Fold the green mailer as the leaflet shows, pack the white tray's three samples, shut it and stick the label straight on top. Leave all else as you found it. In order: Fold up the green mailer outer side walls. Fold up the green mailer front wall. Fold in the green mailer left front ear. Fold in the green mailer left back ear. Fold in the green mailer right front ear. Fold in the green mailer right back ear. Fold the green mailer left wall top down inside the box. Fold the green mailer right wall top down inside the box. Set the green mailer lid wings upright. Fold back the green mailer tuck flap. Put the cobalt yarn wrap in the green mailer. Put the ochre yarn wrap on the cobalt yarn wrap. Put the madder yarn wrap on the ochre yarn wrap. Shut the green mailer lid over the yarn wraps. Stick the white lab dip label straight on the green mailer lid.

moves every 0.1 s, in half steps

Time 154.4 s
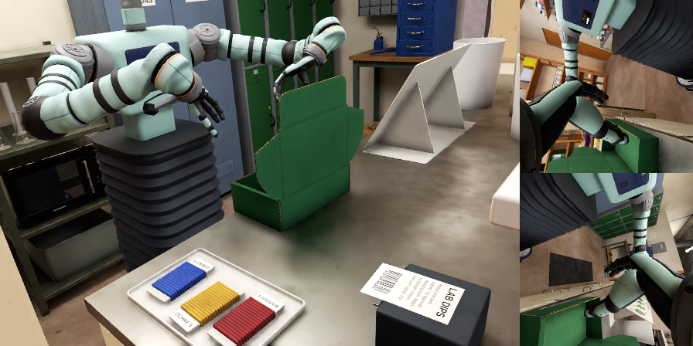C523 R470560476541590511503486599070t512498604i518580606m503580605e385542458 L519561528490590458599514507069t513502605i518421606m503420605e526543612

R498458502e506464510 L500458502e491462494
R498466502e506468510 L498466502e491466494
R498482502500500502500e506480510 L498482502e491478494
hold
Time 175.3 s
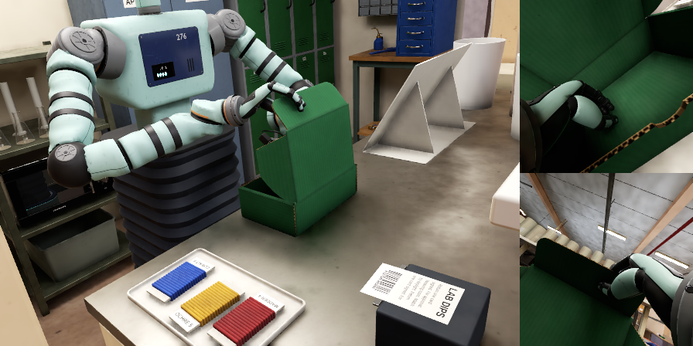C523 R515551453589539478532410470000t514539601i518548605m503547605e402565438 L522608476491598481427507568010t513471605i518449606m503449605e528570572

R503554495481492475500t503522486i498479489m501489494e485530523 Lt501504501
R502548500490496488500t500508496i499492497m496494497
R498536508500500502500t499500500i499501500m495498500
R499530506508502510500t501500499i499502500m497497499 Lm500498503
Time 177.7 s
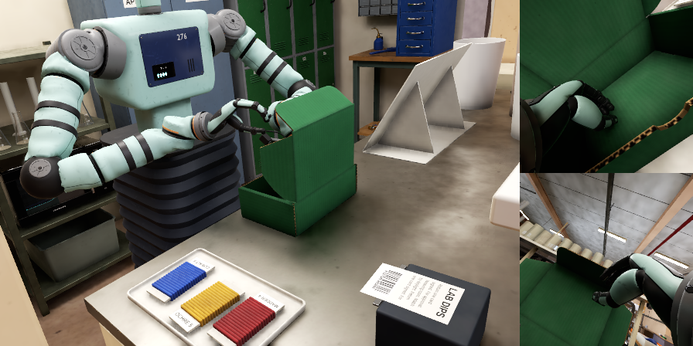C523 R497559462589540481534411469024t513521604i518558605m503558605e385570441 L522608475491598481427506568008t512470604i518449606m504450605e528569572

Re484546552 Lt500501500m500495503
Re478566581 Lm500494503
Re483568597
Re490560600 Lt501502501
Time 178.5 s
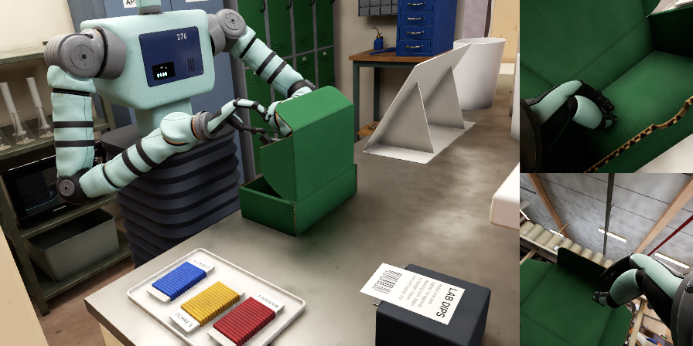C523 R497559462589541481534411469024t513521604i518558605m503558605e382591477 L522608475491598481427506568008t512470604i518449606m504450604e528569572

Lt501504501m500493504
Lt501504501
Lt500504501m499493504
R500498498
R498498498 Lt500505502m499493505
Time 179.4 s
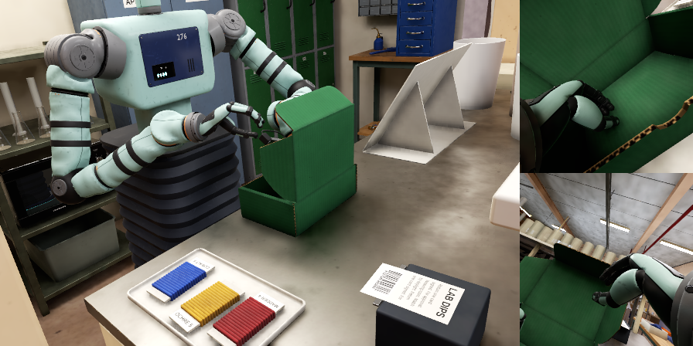C523 R492560457587549490541419458023t513521604i518557605m503557605e378589473 L522607475491598481427506568012t513474605i518449606m503450605e528569572

R469508464529492517500
R473508465529492517500i500499500
R478510462529494517500 Lt500501500
R480510461529494517500t500501500m500499500
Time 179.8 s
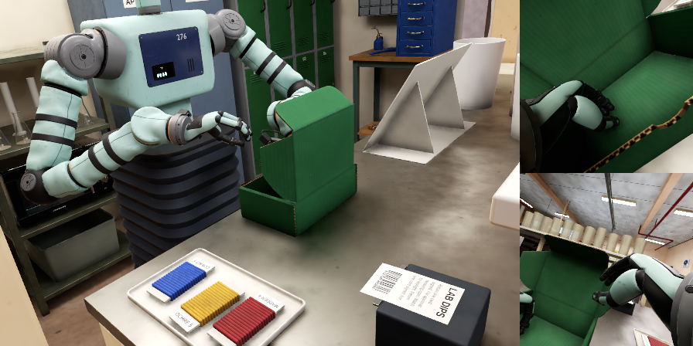C523 R485563450580559507552436444021t513522604i518556605m503557605e370581459 L522607475491598481427506568012t513474605i518449606m504450605e528569572

R486510460529494517500 Lt500500501m499491504
R491512459529494517500i500499500 Lt500499500
R497510456529494517500
R502510455529492517500t500501500m500499500 Lm500491503
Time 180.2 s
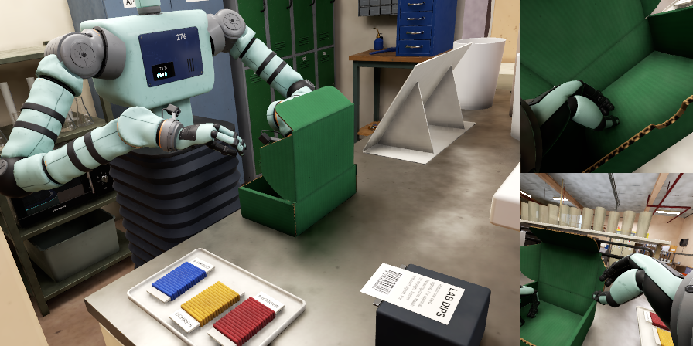C523 R483566442572565525562456435020t513523604i518555605m503556605e366569446 L522607475491598481427506568012t513473605i518449606m503449606e528570572

R506512454529492517500t500503499i500497499
R510514453529494517500t500501500i500499500
R517516452529494517500t500503500i500498500
R523516452529494517500t500499500i500500501 Lt500499500
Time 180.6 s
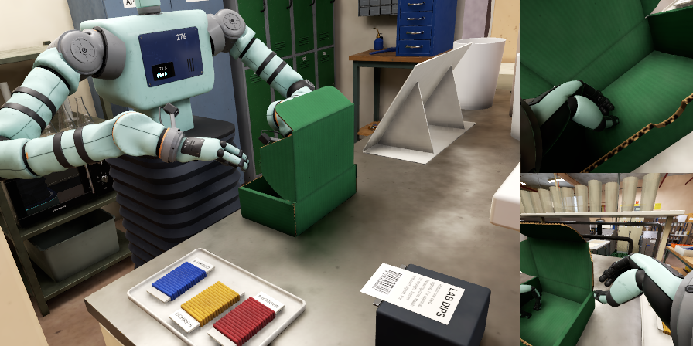C523 R484570432562565544570480431017t513525604i518554605m503555605e368554434 L522608476491598481427506568011t513473605i518449606m503448605e528570572

R539518453527494516500t500503500i500498500m500499500
R557524457526494514500t500501500i500499500 Lm500493504
R576526472516496510500t500502500i500498499
R586526490t500505499i500496499m500498500
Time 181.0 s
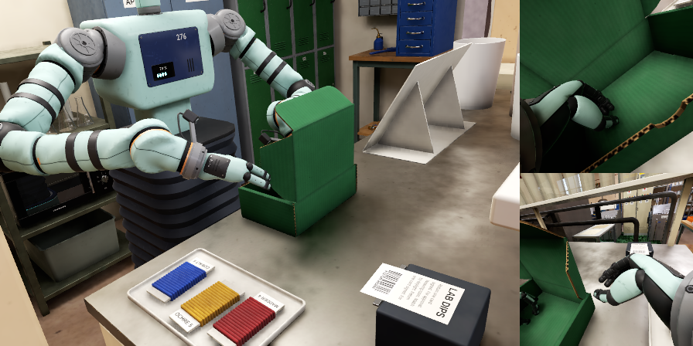C523 R496575424554561558574499432014t513526604i518552605m503554605e383549428 L522607476491598481427506568011t513473605i518449606m503449605e528570572

R564518506t500503499i500498499m500499500
R527506516t500499500i500501500m500501500
R505500522t500491501i500508501m500506500
R502498521t500495501i500505501m500502500
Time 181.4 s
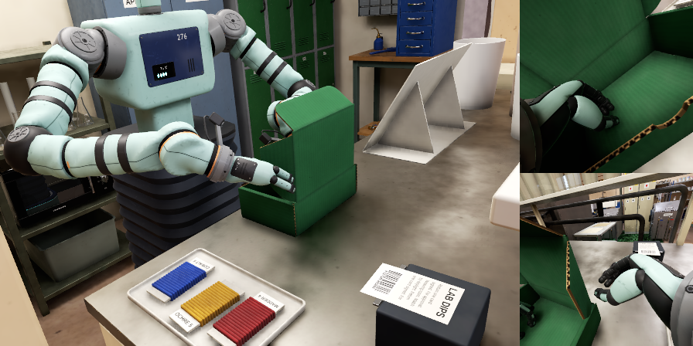C523 R504577426554562558573500432014t513527604i518552605m503555605e391552428 L522607475490598481427506568012t513473605i518449606m503449605e528570572

R502498517t500491500i500508500m500506500 Lt499498499
R505498515t500498500i500502500m500501500
R507496516t500493500i500506500m500506500
R510490521t500493500i500505500
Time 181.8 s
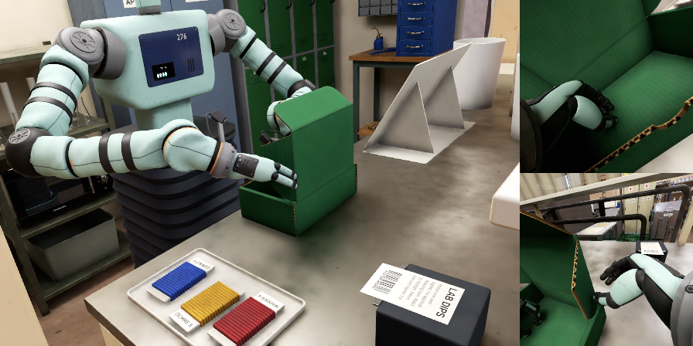C523 R505577429554562557573500432026t512521604i518559605m503559605e391552429 L522608475491598481427506568009t512471604i518449606m504450605e528570572

R513484525t500492500 Lt500501501
R517482526t501496500i500499500m500499500
R519482525i500498500 Lm500491505
R521480525t502501501i500499500m500499500
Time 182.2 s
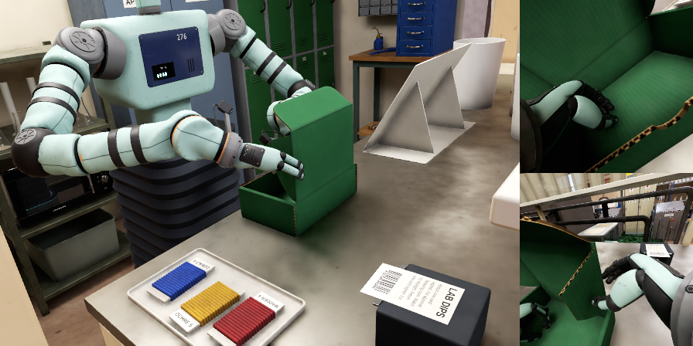C523 R508574434554562557573499432034t511515604i518561605m503561605e394553429 L522608475491598481427506568009t512471604i518449606m503450605e528570572

R520484519t502502500i500499500 Lm500491505
R516488512t503512499i500494499m500497500 Lt501502500
R513490507t503516497i499491498m500496499 Lt501503500m500490504
R511490506t503508499i500496499m500498499
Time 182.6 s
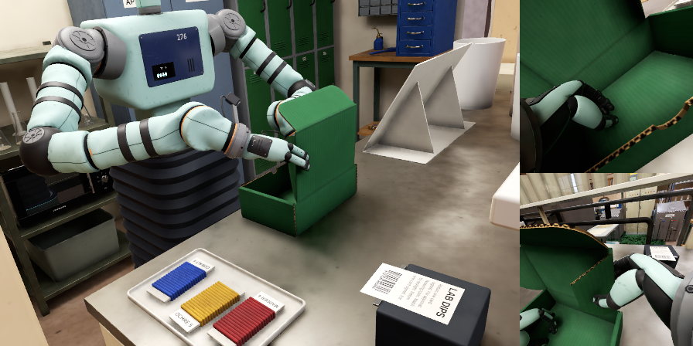C523 R512571437554562557573500432025t511520604i518558605m503559605e398553429 L522608475491598481427506568010t513472604i518449606m504450605e528570572

R511492506t502505499i500495499m500498499
R509494506t502504499i500495499m500498500
R509496504t502505499i500495499
R509498504t502506499i500495499m500498500 Lm499489505
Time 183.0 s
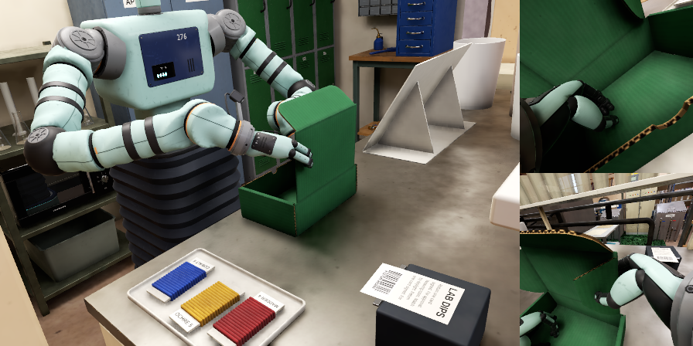C523 R514571438554562557573500432019t511524603i517554604m503556604e400553429 L522608475491598481427506568010t513472604i518449606m504450605e528570572

R507498504t502508499i500495499m500497500 Lt500502501
R506496501t502508498i500495499
R506496501t502509498i500494499m500497499
R506498501t502509497i500493498m500496499 Lm500489505
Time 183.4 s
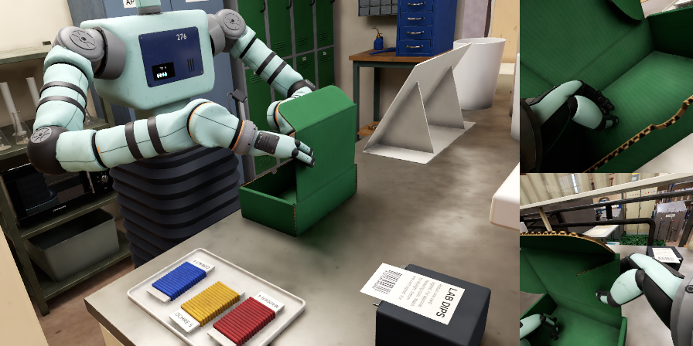C523 R515571438554562557573499432012t511528603i517551604m503554604e401553429 L522608475491598481427506568010t513472605i518449606m503449605e528570572

Rt502510497i500493498m500496499
Rt502510497i500493498 Lt499502500
Rt502510497i500493498m500497499
Rt502510497i499493498m500497500
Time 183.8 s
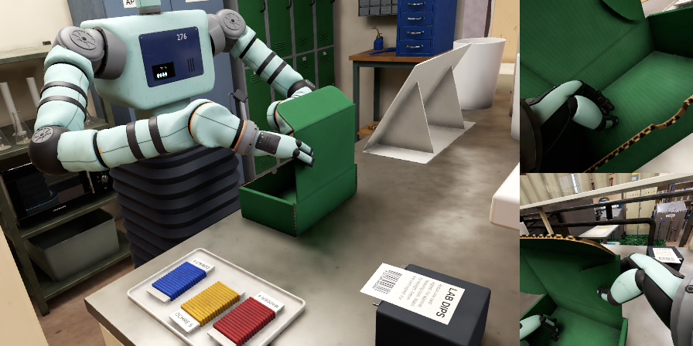C523 R515571438554562557573499432004t512532602i518548603m503549603e401553429 L522608475491598481427506568011t513473604i518449606m503449605e528570572

Rt502511496i499491497m500497499
R500496500t502513495i499490496m500496499
R498496498502500500500t502515495i500490497m500496499
R497496497t502513495i500491497
R495494497502500502500t501510497i500493498
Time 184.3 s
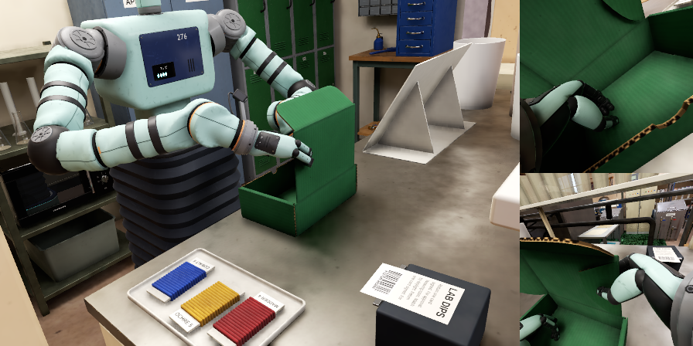C523 R515570438553561558573501432003t512532603i517547604m503548604e401553429 L522608475491598481427506568011t513473604i518449606m504449605e528570572

R495494495t500504498i500497498m500499499
R493494492t500501499i500499499m500499499
R488494489t500500499i500500499m500500499 Lt499501500
R485496486
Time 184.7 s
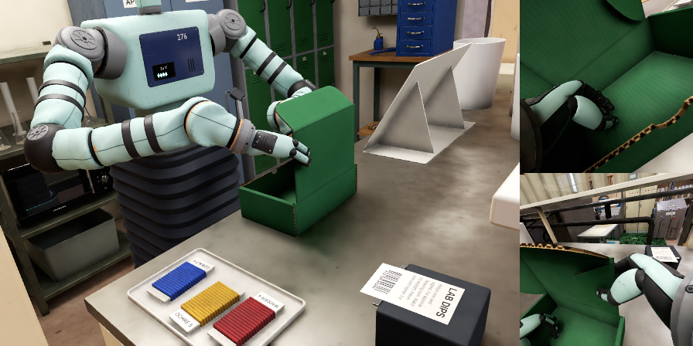C523 R513570436553562558573501432007t511529603i518549604m503549603e400551429 L522608475491598481427506568011t513473604i518449606m504449605e528570572

R485498486t500501500i499500500m500501500 Lt499500501
R485498484t500500499i499502500m500502500 Lm500489505
R478498477t501493500i499509500m500509500
R474500468t501496501i500506501m500505501 L498512502
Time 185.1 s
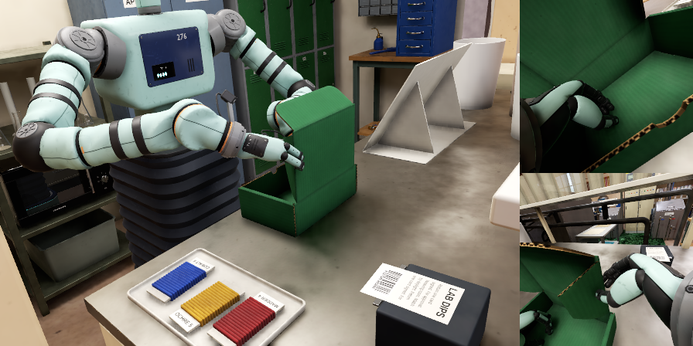C523 R509570432553562558573501432016t511526603i517554604m503554604e396550428 L522607476491598481427506568011t513472605i518449606m504449606e528570572

R472500459t501491501i501509501m500508501 L498486502t500501500
R469500456500498502500t501496501i501503501m500503501 L498452502e513484495
R457496489490500508500t501497501m500503501 L497426503500500502500t500500499m499500500e520476492
R445494535480500516500m500500501 L494416509m500508497e518476494
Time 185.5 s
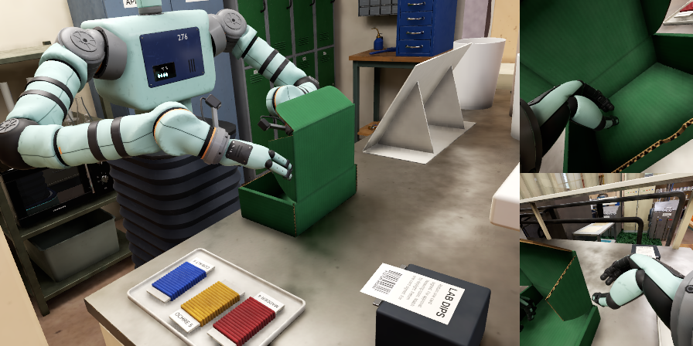C523 R501570427550567555573501432026t512520604i517559605m503559605e389547426 L522597475489598481427505568015t512473605i518449606m503441609e531567571

R440496558473500521500 L492418519497500503500m500509496e518478502
R443498563471500522500t500502500i500499500m500498500 L492422529492500507500
R455502564471500522500t500505499i500498499 L494438544489500512500m500503498
R470504563472500523500t500502500i500499500m500498500 L500454557486500517500
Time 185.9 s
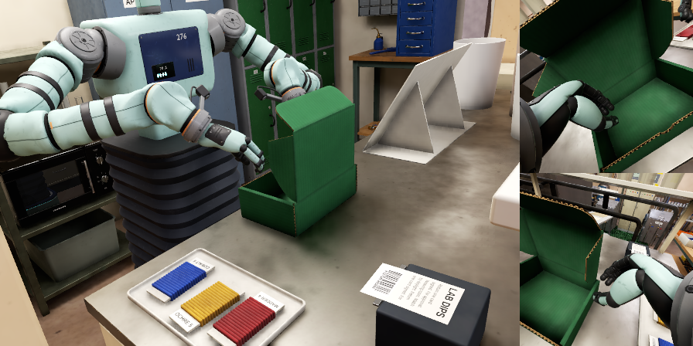C523 R489571439538584538573498432022t513522604i517557605m503558605e382542425 L520581483483595475426505568011t512472604i518449606m503448606e534563576

R487506567472500523500t500503500i500499500 L513464562483500521500
R504508573471500522500t501508498i500495499m500497499 L527474563481500520500
R524514575471500520500t500501500i500498500m500498500 L540480560481502520500
R543522575473500519500t500505499i500497500m500497499 L549482556481502522500
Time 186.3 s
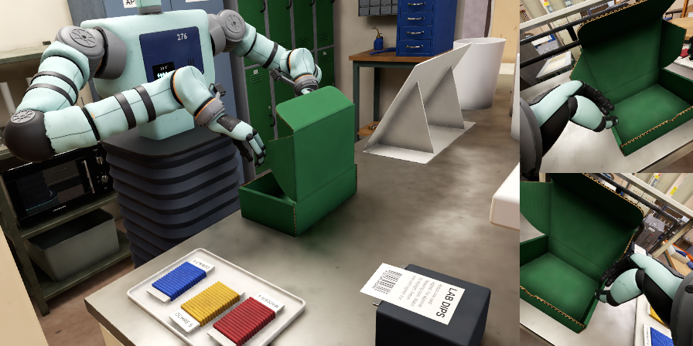C523 R492575454524595519573495432015t513527604i517554605m503555605e396544425 L527576495468587462426502568011t512472604i518449606m503449605e536560596

R558536562480500516500t500497501i500502501m500499500 L558484545481500520500
R566550545488500510500t500499500i500501500 L563486532481500520500i500499500
R558566525t501509497i500494498m500496499 L566488517481500520500
R543582509t500502500i500497500m500497500 L569490503481500520500
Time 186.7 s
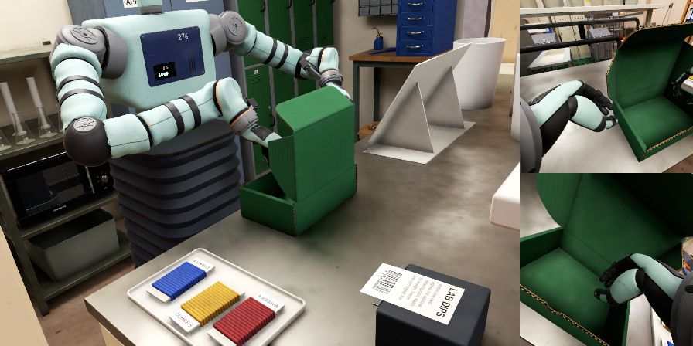C523 R505588462517598512573495432010t513530603i518552604m503552604e416551432 L541573501454574451426499568011t512472604i518449605m503449605e534554610

R527592498i500498501 L569494484482500518500
R514594491i500502501m500501500e500534520 L566498470484498517500
R504570491t501509497i500494498m501497499 L551506454487498513500
R499540496t500499500i500499499m501500500 L536514438492500508500
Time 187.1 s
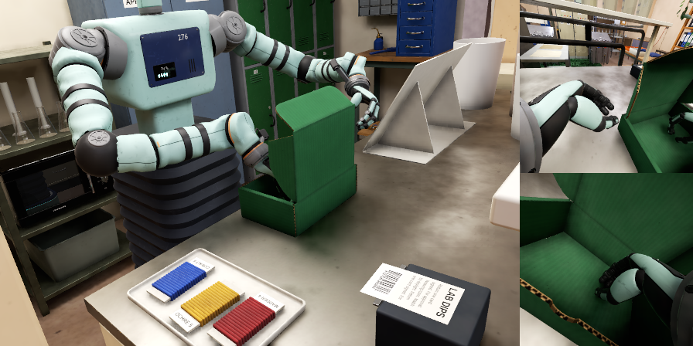C523 R509606461517598512573495432005t513532603i518550604m504550604e417558437 L554574492446562443426498568011t512472604i518448606m503449605e536556604

R496524499t500506498i500495498m500498499 L520518429
R496518499t501510497i500492498m500496499 L508520426
R496512499t502515494i499490496m500495498 L499512449
R494510501t501512495i499492497
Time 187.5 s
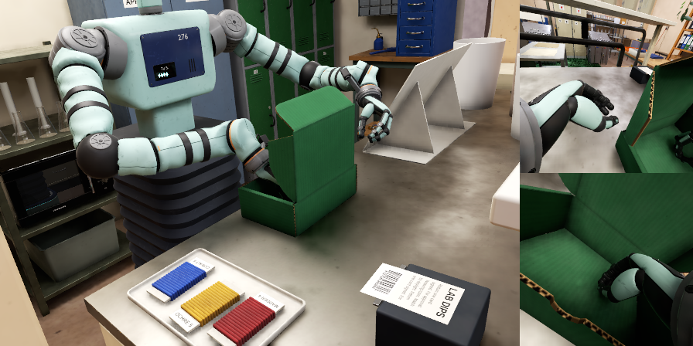C523 R509608461518598511573494432000t513538601i517545603m504546601e417560438 L557577480445561443427497568011t512472604i518448606m503449605e537559590

Rt499490503i500506502m499503503 L495500497
hold
Rt500489503m499507505
R496510499t500490503m500508505 L494498499t500503500i500498500m500497500
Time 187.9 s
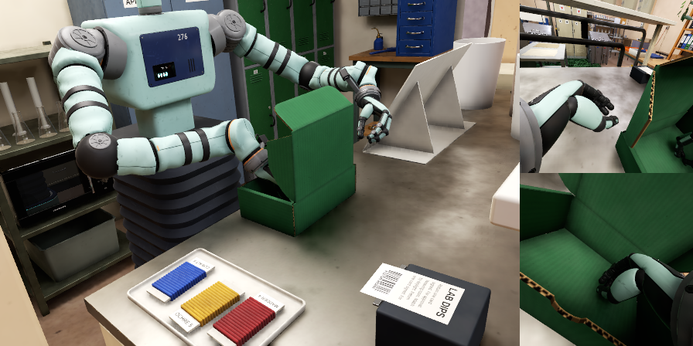C523 R509608461518598511573494432002t513534602i517551605m503547602e417560438 L556577480446562443427498568011t512472604i518448606m503449605e537559589

R496512499t500490503m500509505 L490498498
R496514499t500489503m500510506 L488498497t500504500i500496500m500496500
Rt499488504m499511507 L486496497m500497500
Rt499486504m499512507 L484498497t500504500i500496500m500496500
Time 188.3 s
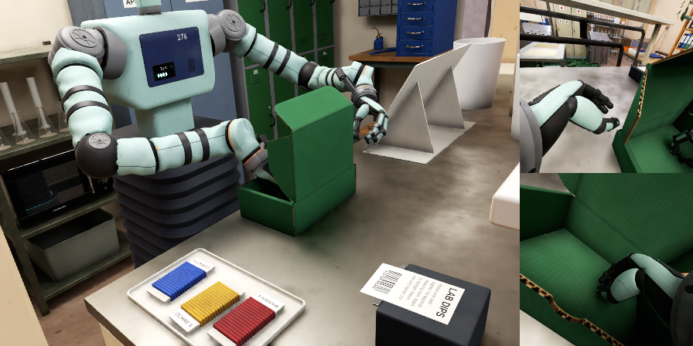C523 R509608461518598511573494432002t513533603i517551605m504546603e417560438 L554577480446562443427498568019t512476604i518445605m503444605e537559590

Rt499486504m499514507 L486498499i500497500
Rt499485503m499515506 L486498499498502500500t501504500i500497500m500497500
Rt499484503m499516507 L489498495m500498500
Rt499482503m499517507 L491496494500500500500t501504500i500497500m500497500
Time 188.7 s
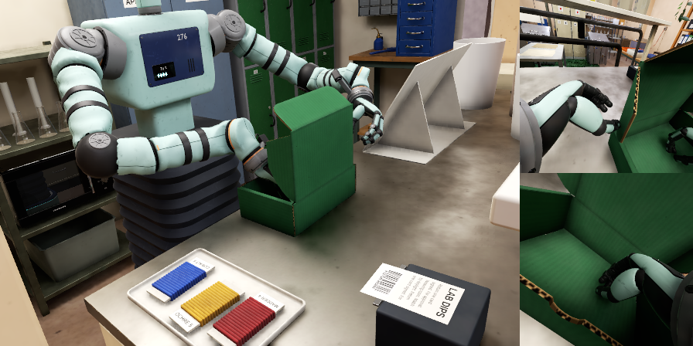C523 R509608461518598511573494432003t513533603i517551605m503546603e417560438 L551577479445561443427499568026t512480604i518441606m503441605e536560590

Rt499482503m499519507 L493496496
Rt499481503m499520507 L489496494t501506501i500496500m500496500
Rt498482503m499520507 L484492490t501506501
Rt498482502m500521506 L479486485t501506501e496506489
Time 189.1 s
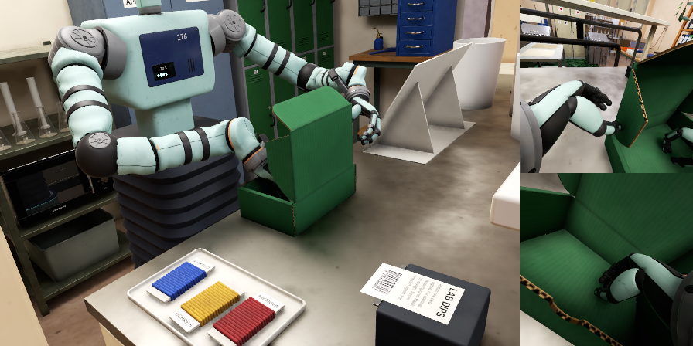C523 R509608461518598511573494432008t513529604i517551605m503548604e417560438 L549576478446562443427498568034t512484605i518437606m503437605e536561590

Rt498482502m500521506 L478484481
L478484479t502502500i500501500m500501500
Rt498484502m500520506 L483486482
R496520499 L487488483t502497500
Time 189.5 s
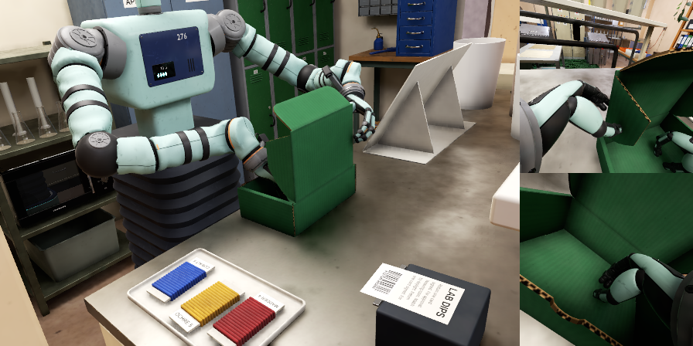C523 R509607461518598511573494432013t513526605i517551605m504551605e417560438 L545573475446562443427498568036t511487605i518438606m503438605e536561586

Rm499518505 L489488483t502489498i500505499m500502499
Rt497487501m499518505 L489490483t503481497i500510498m500504499
L491490486t504473492i499516495m500508497
Rt497488501m499516505 L493490486t505471489i499519494m500510497
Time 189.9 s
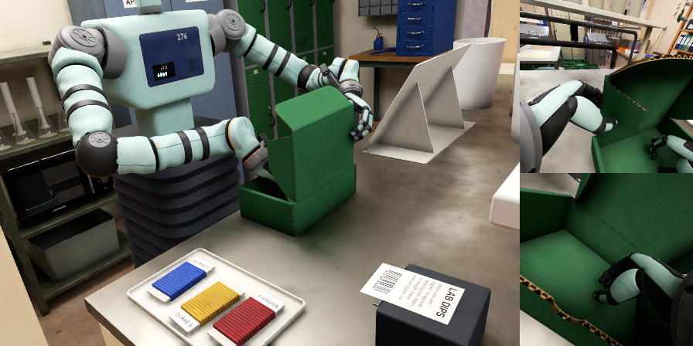C523 R509607461518598511573494432015t513524605i517551605m503553606e417560438 L543572472445562443427498568014t512470602i517445604m503443603e536561584

Rt499500500m500505502 L493488484t504478491
Rt500510498i500496499m500498500 L495488485t503483493i500518494m501508499
Rt501517495i500492497m500495498 L495490487i500516494m501507499
Rt502521493i500490496m500492497 L494492489t503487495i500516494m500507499
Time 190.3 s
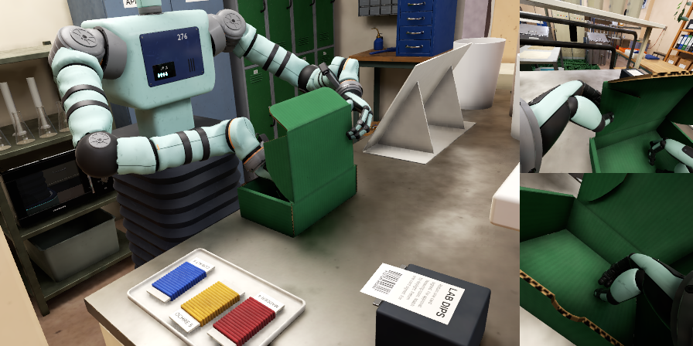C523 R509608460518598511573494432003t513532603i518546603m503551603e417560438 L543571470446562443427498568001t511464601i515452603m504450603e536561582

Rt501517494i500494498 L494494489t504484493i501516494m500507498
Rt501507497m500498501 L494494490t504482492i502516494m500507498
Rt501503499i499497500 Lt504481491i502517492
Rt501501500i499498500 L493494494t503480491i498517492m500508497
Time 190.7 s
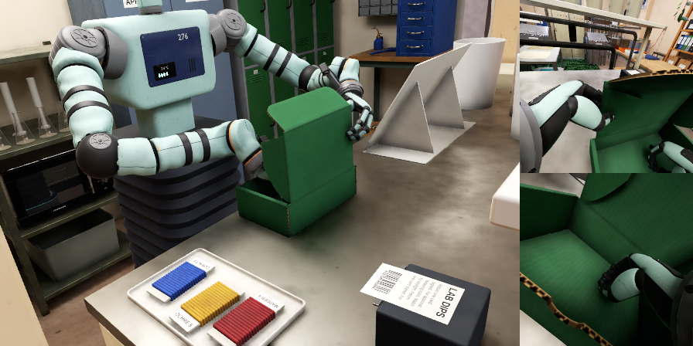C523 R509608460518598511573494432000t513538601i518546604m504546601e417560438 L543571469446562443427498568000t511464601i517453604m504451603e536561581

Rt501499501i500499500m500502503
Rt501497501i500501500m500503503 L495496495
Rt500495502 L495496493t505479489m501508496
Rt500494502i500502501m500504504
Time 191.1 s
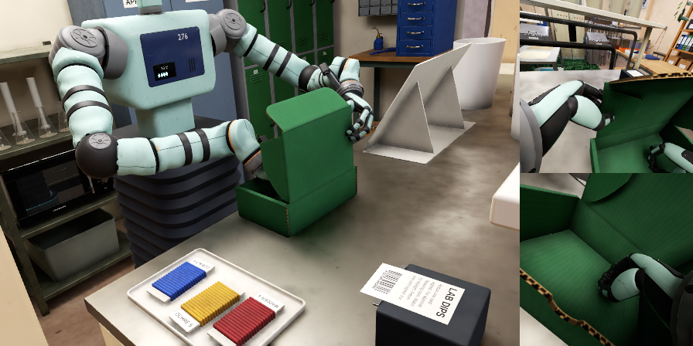C523 R509608460518598511573494432000t513538601i517546604m504546601e417560438 L543571468446562443427498568000t511465602i521454604m503452603e536561580

Rt500493502i500502501
Ri500503501 Lt504480491i495513494m500507497
Rt500493502m500505503 L494494499t504482492
L496494501t502489496i498508497m500504498
L498494502t501498499i503503499m501501499
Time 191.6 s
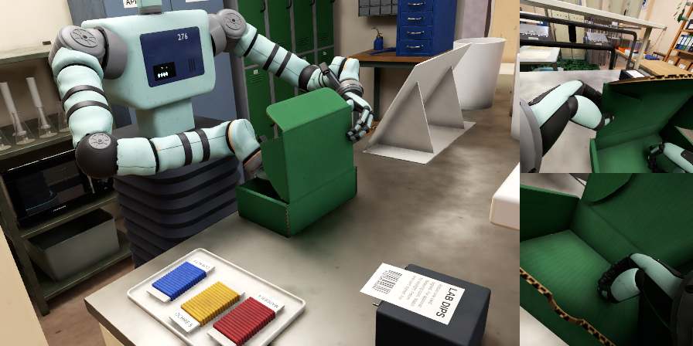C523 R509608460518598511573494432000t513536601i517547604m504546601e417560438 L542571468446562443427498568000t510465602i517453604m503451604e537560580

Rt500496502i500500501m500503504 L498494502t501501500i505501500m501500500
Rt500498501i500499500m500503503 L499492504t501501500i503500500m500499500
L499494506i501501499m500501499
Rt500497501 L499494504t502499499i500500499m500500499
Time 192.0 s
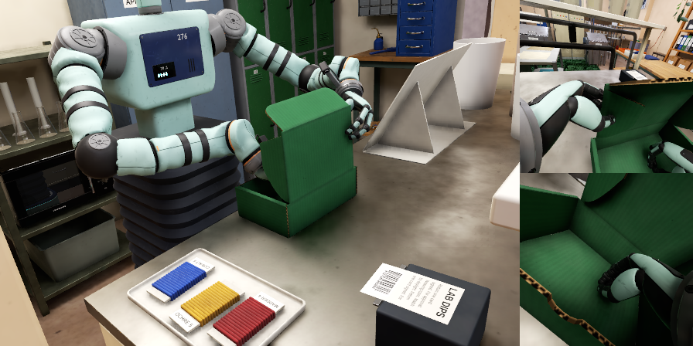C523 R509608460518598511573494432000t513536602i517547604m504546602e417560438 L542570469446562443427498568006t509469603i522451605m504449605e537560581

Rt500495502i500501500m500504503 L503494507t502502499i500498499m500497499
L508496512t504508500i499493500m500493500
Rt500494502i500502500 L511498517t504507501i498494500
Ri500502501 L513498517t504511502i496490501m500492501
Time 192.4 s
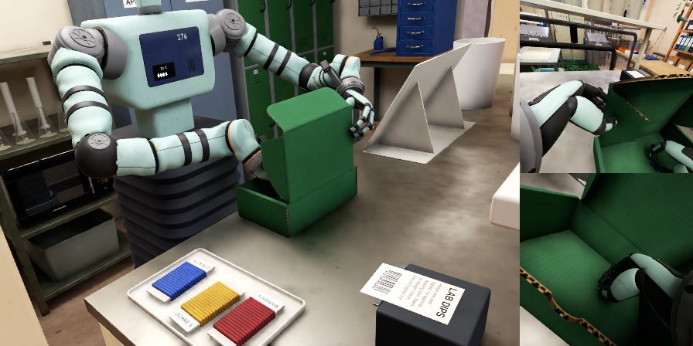C523 R509608460518598511573494432000t513537602i518548604m504546602e417560438 L544570471446562443427498568018t512475603i522445604m504444604e537560583

L514498519t503510502i497494501m500496501
Rt500495502i500500501 L523498526m500498501
L532498532t499502500i499499500
Rt500494502i500501500 L539498535t498499500
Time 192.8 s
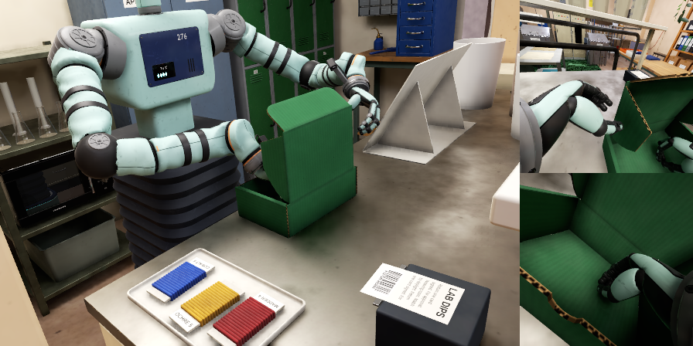C523 R509608460519598511573494432000t513536602i517548605m504546602e417560438 L549570476446562443427498568032t514484605i519440605m504440605e538558588

L538496539t498498500
Rm500504503 L523490544
Rt499493502 L512484550t500499500
Rt499494502i500501501 L509482553
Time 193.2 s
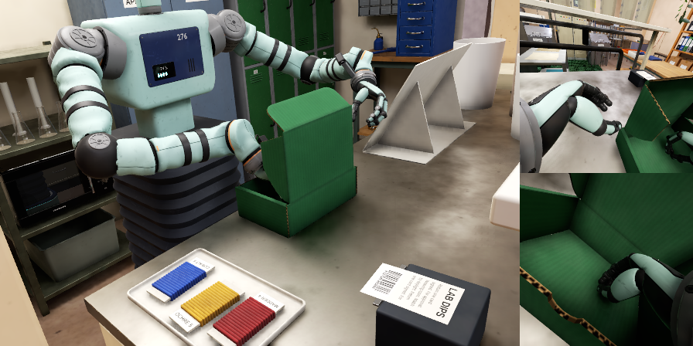C523 R509608460518598511573494432000t513536602i517548604m504546602e417560438 L555568486446562443427498568030t513482605i518439605m504440605e539555596

L507482544
Rt500495502 L502490521
L501496504
Rt499494502
